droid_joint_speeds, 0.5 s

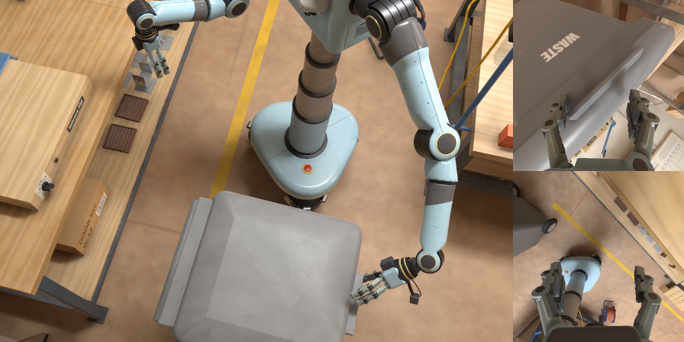R joints 30 0 86 0 -115 0, 516 -241 939, 0 0 -100, 0 -100 0, 104. L joints -6 57 35 142 -54 -165, 355 717 857, 80 -18 -58, 60 38 71, 91. Torso joints 545. Camera 759 811 2370, -21 -34 -92, -86 51 0

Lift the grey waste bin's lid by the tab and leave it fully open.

[0.00, 0.01, 0.00, 0.01, 0.00, 0.00, 0.00, 0.11, 0.02, -0.02, -0.19, -0.10, 0.01, 0.13, 0.000]
